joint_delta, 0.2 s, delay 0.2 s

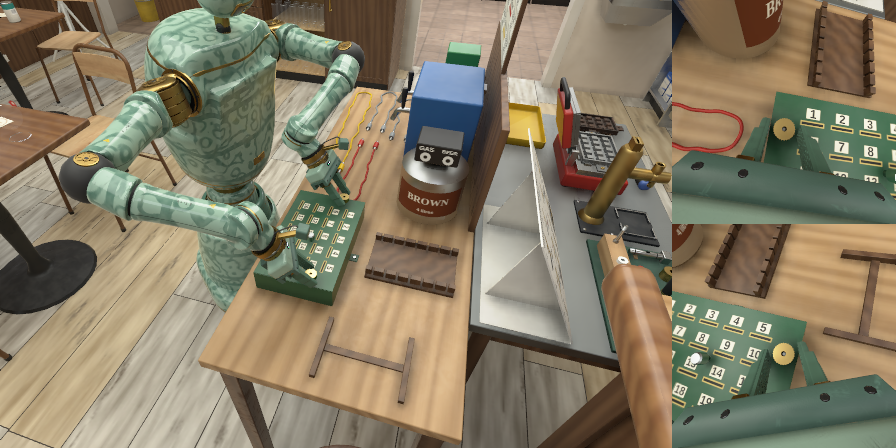R joints 115 75 -118 100 -91 47 -32, 560 -378 80, 45 34 -83, 61 -80 0, 38. L joints 107 -10 -108 88 -147 99 82, 509 -102 79, 55 7 -83, 14 -99 0, 39. Torso joints 244. Base. Camera 859 -847 769, -32 64 -69, 89 45 0

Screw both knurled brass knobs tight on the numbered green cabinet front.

R540413471452434659517500 L473522559421621483377500 B500500500
